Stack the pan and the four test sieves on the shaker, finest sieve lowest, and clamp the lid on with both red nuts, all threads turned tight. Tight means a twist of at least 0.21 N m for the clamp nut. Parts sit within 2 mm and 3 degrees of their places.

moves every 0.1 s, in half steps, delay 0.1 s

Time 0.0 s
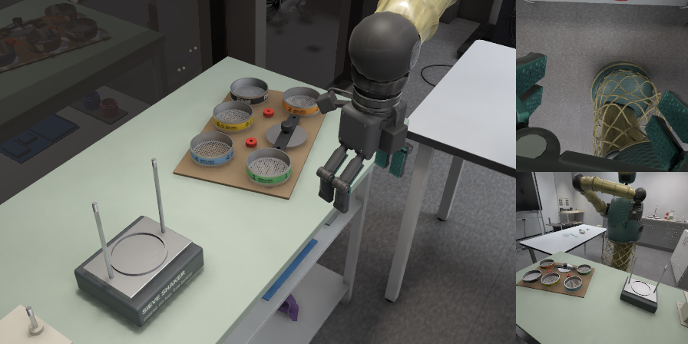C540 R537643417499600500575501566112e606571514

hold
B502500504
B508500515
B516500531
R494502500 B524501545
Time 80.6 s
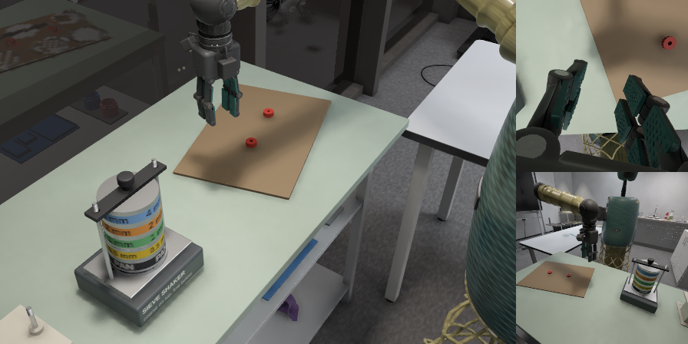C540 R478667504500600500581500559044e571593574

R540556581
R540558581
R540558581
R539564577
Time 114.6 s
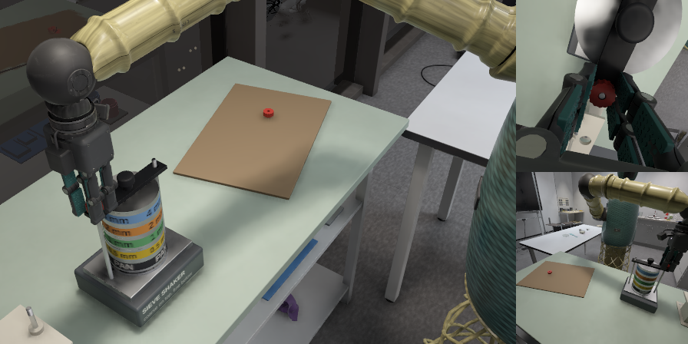C540 R434654417500600500581500442024e521582499

R500500503501606499500
R500502503501606499500
R500502503503606500500
R500502503503608500500
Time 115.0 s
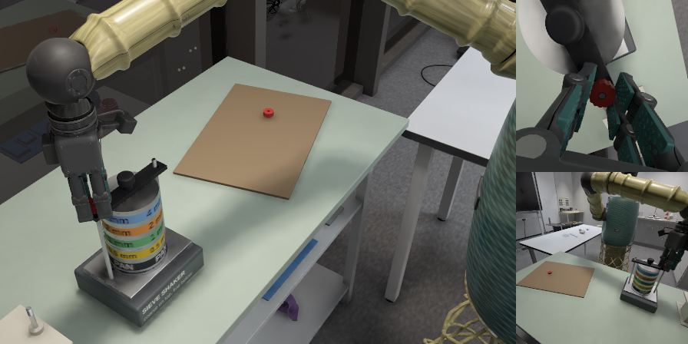C540 R434654417500600499515499401024e523576495

R500502503501610501500e513460473
R500502503501610501500
R500502503503610500500
R500502503501610499500
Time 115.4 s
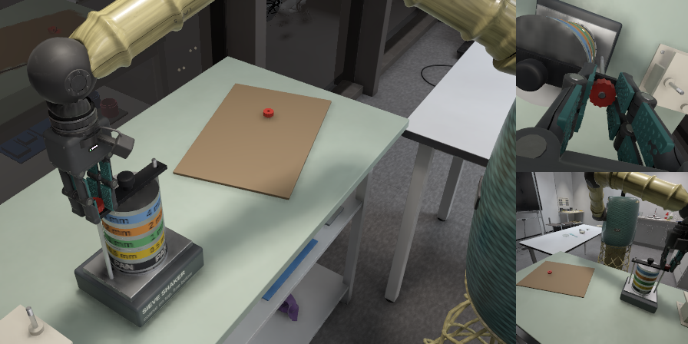C540 R434654417500600499438499422024e525568490

R500502503501612499500
R500502503503612500500
R500502503503612500500e518462452
R500502503503612500500
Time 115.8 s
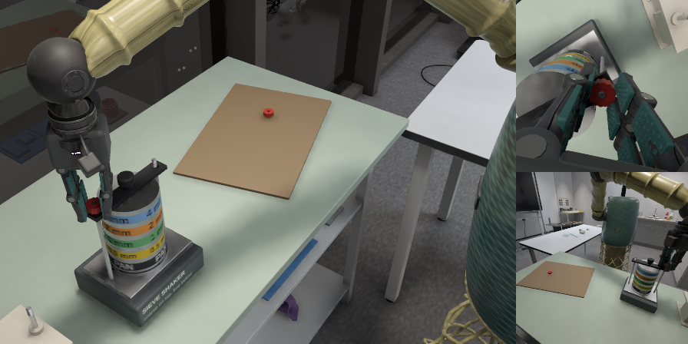C540 R434654417500600499400500494024e528561483

R500502503503606500500
R499502504503568500500
R499502504503526500500
hold
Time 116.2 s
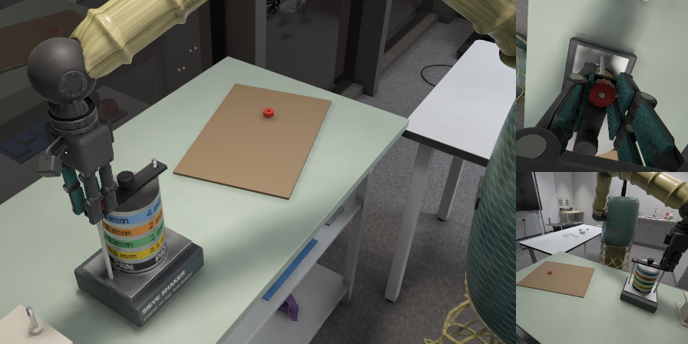C540 R434654417500600500420500560024e531555474

hold
R500500500500500500500
hold
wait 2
R499500501500498500513
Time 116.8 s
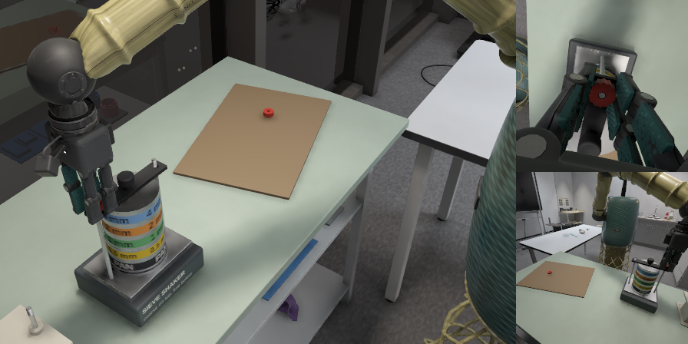C540 R434654417500600500422500563024e531555474

hold
R500500500500500500500
hold
hold
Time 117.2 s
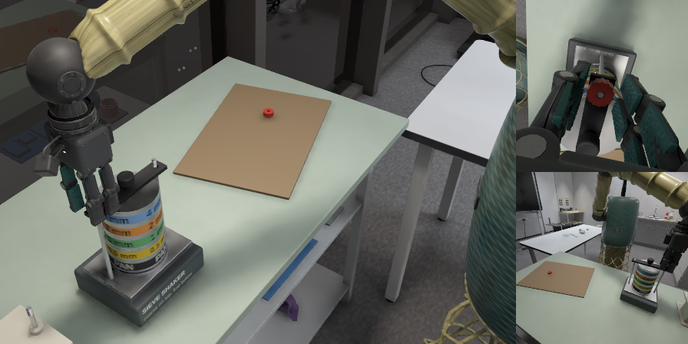C540 R434654417500600500422500562037e531555474

R501486501e501500510
R500466503e501500524
R503436509e510488527
R507414516500498500506
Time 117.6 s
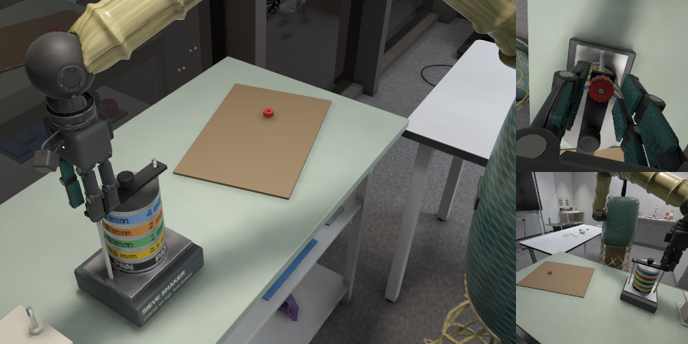C540 R434650417500600500422500562038e532555476

R519420537500484500500
R532444567500462500500
R540476590499444499500
R544502600499434499500
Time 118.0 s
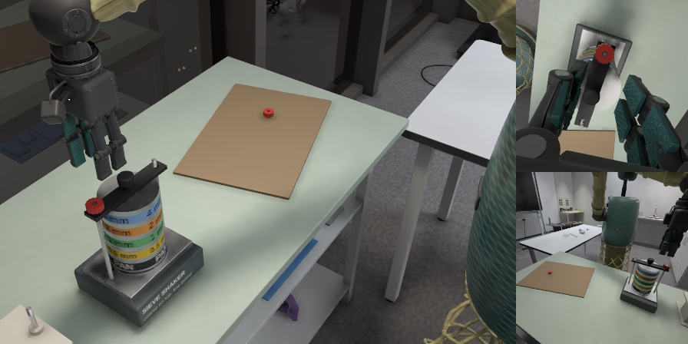C540 R438634425499600500414499551043e538548486

R545520595501428499500
R544526594501426499500
R544530594500426497500
R545534595500426497500
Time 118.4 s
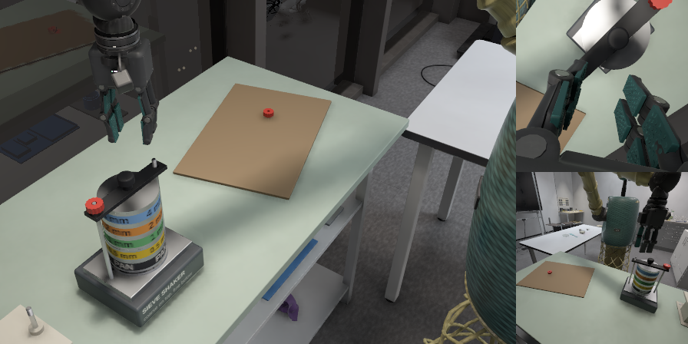C540 R448637447499600500400499500043e545549510

R544538594499426499500
R543536590499426499500
R543538590501426499500
R543540590501428499500
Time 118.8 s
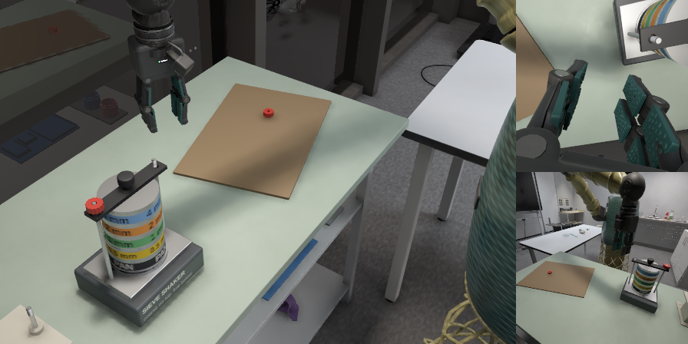C540 R457645467500600499415499447043e552556534

R543540590499428499500
R543540590499426499500
R543538593500426500500
R543538590501426499500
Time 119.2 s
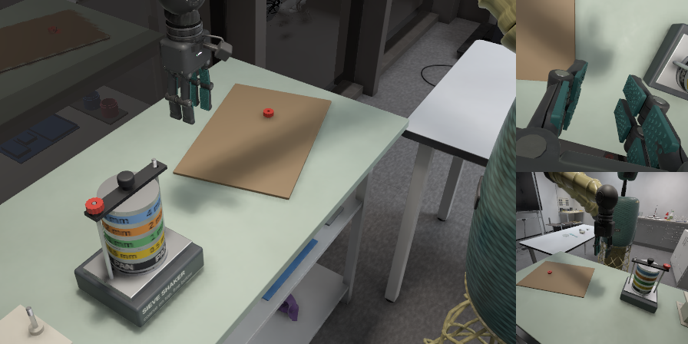C540 R466654487500600499456499410043e562566553

R543538590501426499500
R543540590500428500500
R541540591500428500500
R543538590500426500500
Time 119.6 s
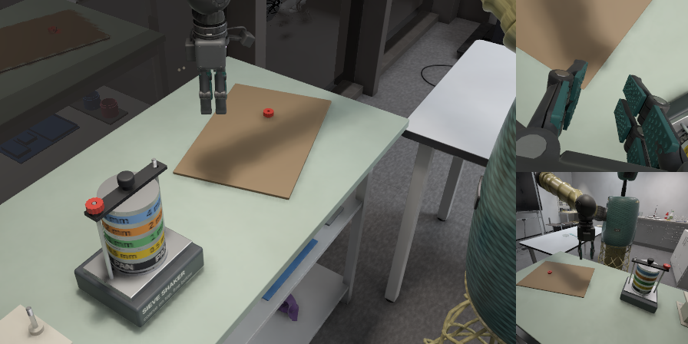C540 R476662507499600500510500401043e575576569

R541538588500426497500
R543538590501426499500
R543540590500426500500
R543540590500426500500
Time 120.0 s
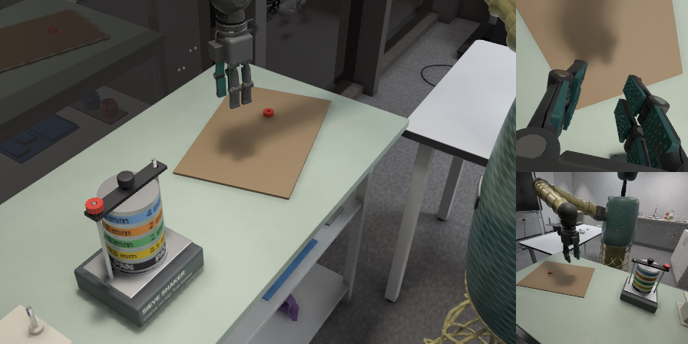C540 R485671527500600500562500421043e588586581

R541538591500426500500
R541538588500428500500e567546535
R541538588501428499500e563546531
R543540590501426499500
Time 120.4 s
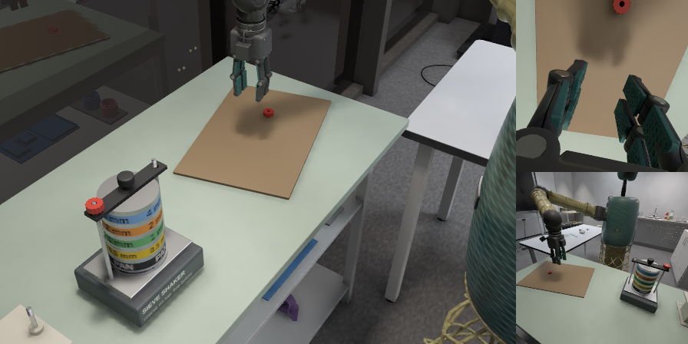C540 R494680547499600499594500466043e603596590

R537552581500426500500
R532566567500430500500
R521568544500452500500
R510560521500480500500
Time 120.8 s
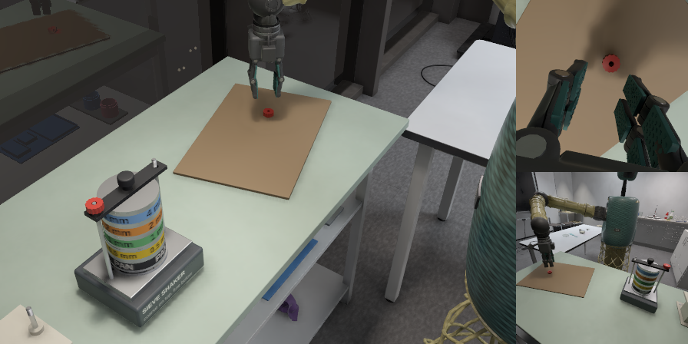C540 R502691565500600499598500520043e615605595

R503536506503496500500
hold
hold
hold
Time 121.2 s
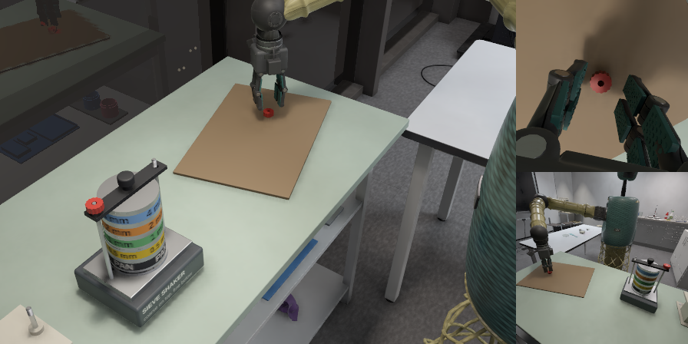C540 R504700568500600500596500529043e615608595

hold
hold
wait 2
R497498497
hold
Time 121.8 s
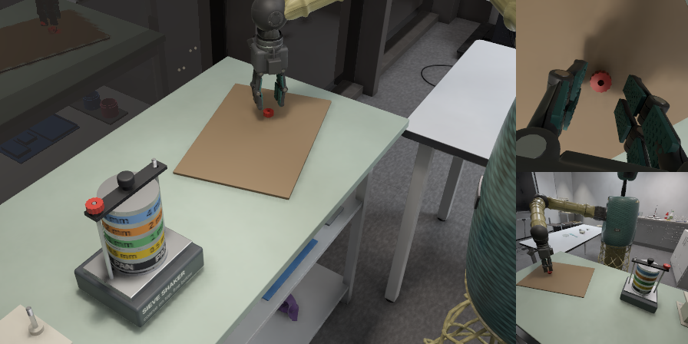C540 R504700568500600500596500528043e615608595

hold
R501500499
R501504499500500500492
R503522497
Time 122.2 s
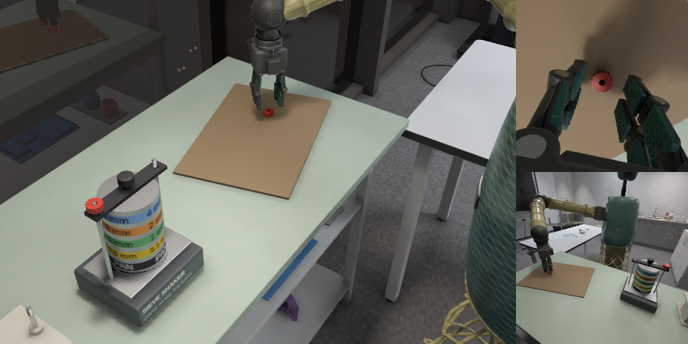C540 R504700568500600500596500528043e615608595

R503536497
R500540497
R500532497
R501516499
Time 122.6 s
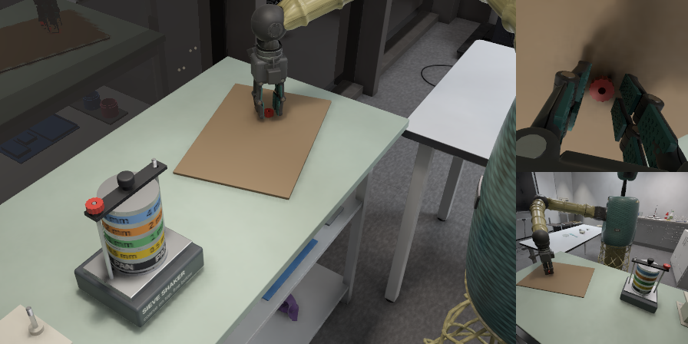C540 R504707568500600500596500528036e613610595

hold
hold
R499500499500500500486
R499500499
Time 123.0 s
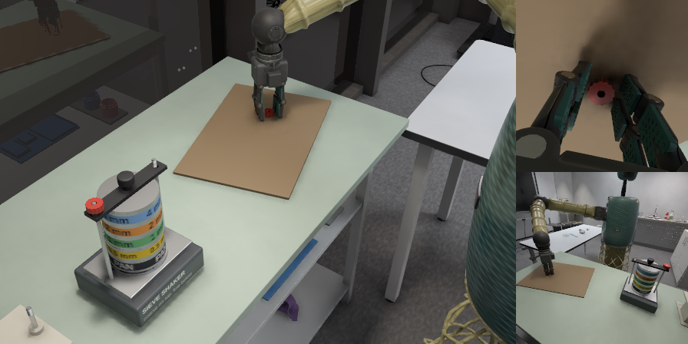C540 R504709568500600500596500528035e613610595

hold
R501498499
hold
R500498500500500500495
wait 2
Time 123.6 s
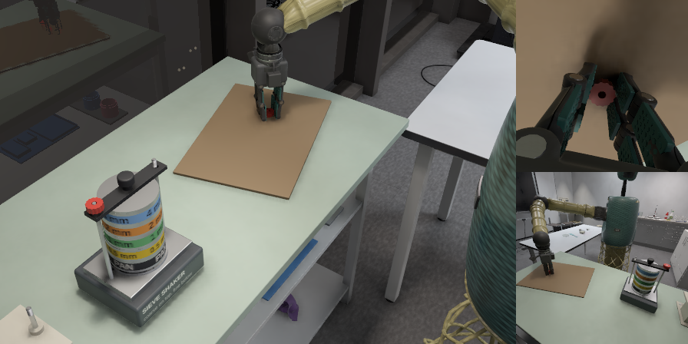C540 R504709568500600500596500528025e613611595

R500480497
R500458497500498500500
R497430491500492500500
R495412483500484500500e509476497
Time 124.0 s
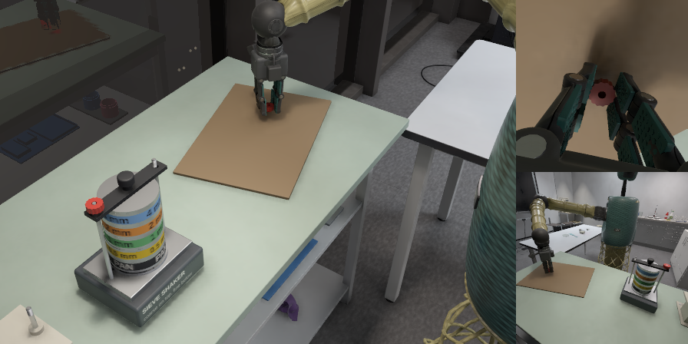C540 R504703568500600500596500530025e614609595

R485408464500474500500e494474494
R477418445499468499500
R467434426501464499500
R466450413501464499500
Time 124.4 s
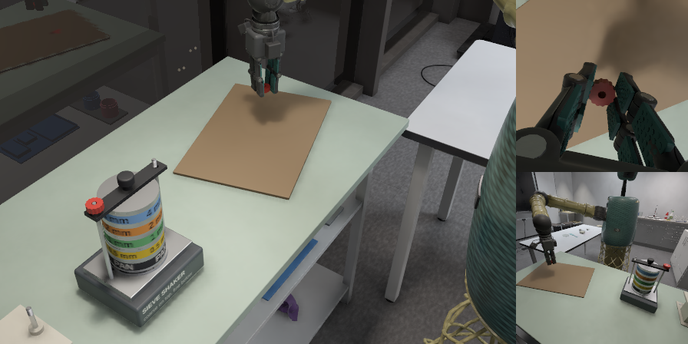C540 R500684559500600500588500548025e613603594

R463456410500464500500
R463458410497464500500
R463460410499464499500
R462460409500464500500e435478471
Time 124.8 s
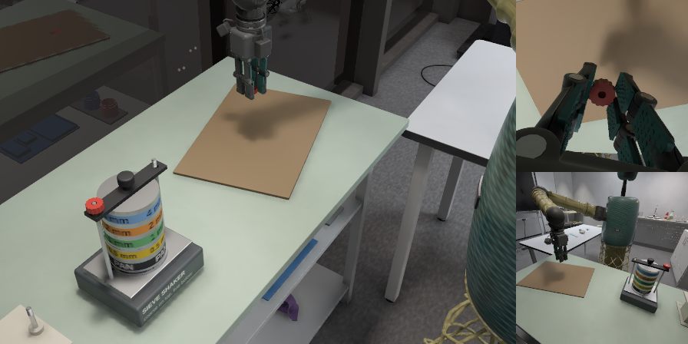C540 R492675539500600500571500570025e601596589

R463458408500464500500
R463460408499464501500
R463460410499464501500
R463460410500464500500
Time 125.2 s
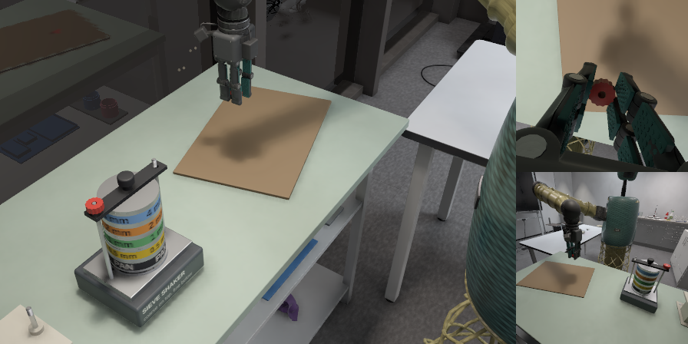C540 R484666519500600500549500587025e587590582

R463460410499464499500
R463458408499464499500
R462460409499464501500
R463460410499464501500
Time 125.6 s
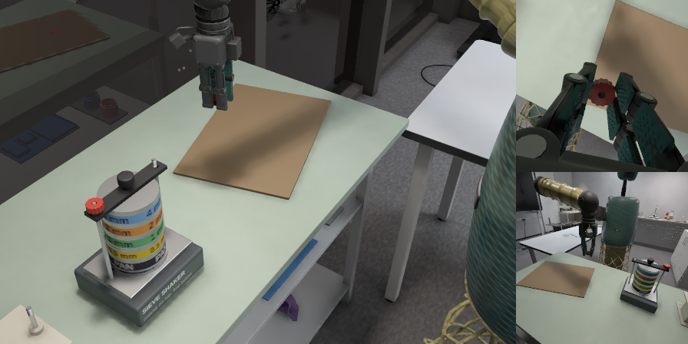C540 R476657500501600500523500597025e572585572

R463460410500464500500
R464460409500464500500
R463462408499464501500
R462462409499464501500
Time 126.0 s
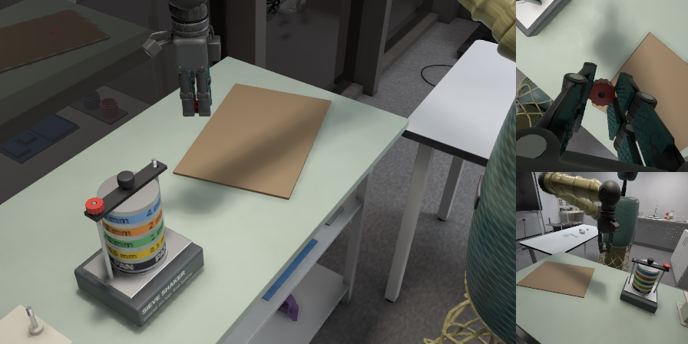C540 R468648480500600500496500600025e559581560

R463466408500464500500
R462470406500464500500
R462474406499464501500
R463480410499466501500
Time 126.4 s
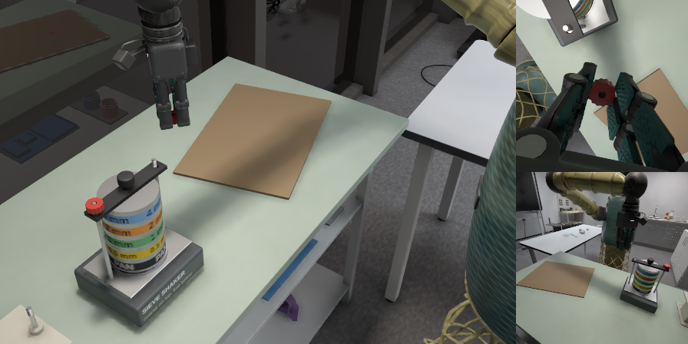C540 R459641460501600500469500595025e546578545

R470488426499474501500
R478496446501482501500
R490498473500490503500
R499500493499496501500
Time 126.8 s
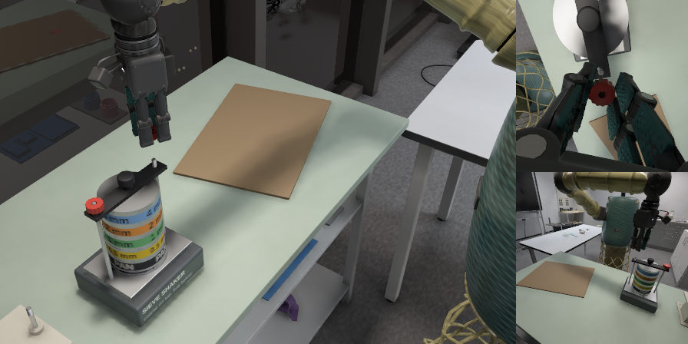C540 R453639445500600501452500588025e536578532

hold
hold
hold
hold
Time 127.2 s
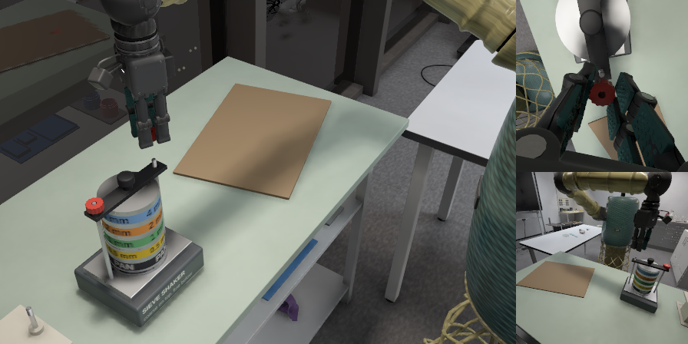C540 R453639445500600500452500587025e536579532

hold
hold
R501500499
hold
hold
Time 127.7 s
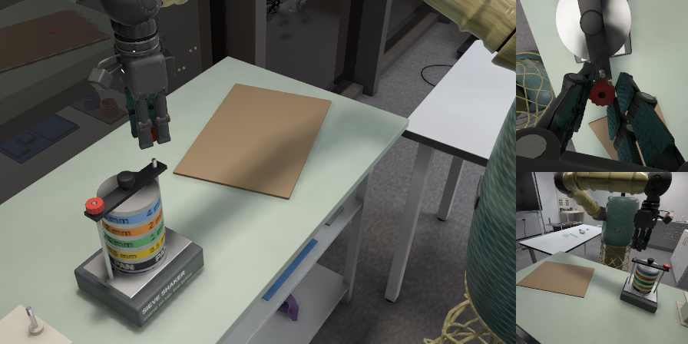C540 R453639445500600500452500587025e536579532

hold
R500520500
R500540500
R499546501
R500538500
